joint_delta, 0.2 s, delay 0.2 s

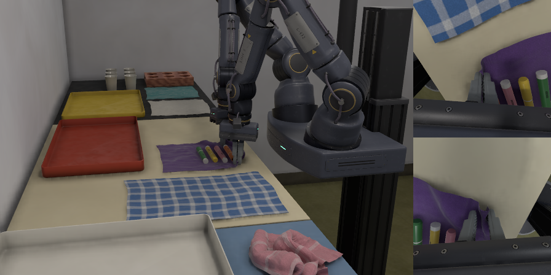R joints -2 38 10 135 -69 28 -32, 311 -141 14, 2 1 -100, -94 -35 -2, 18. L joints -35 46 -7 126 -37 21 -50, 319 44 15, 3 -1 -100, 90 -43 3, 2. Torso joints 486. Base. Camera 676 1340 528, -19 -93 -31, -98 20 0

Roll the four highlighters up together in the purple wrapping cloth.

R512470525503546521460482 L508472517501512530487499 B500500500
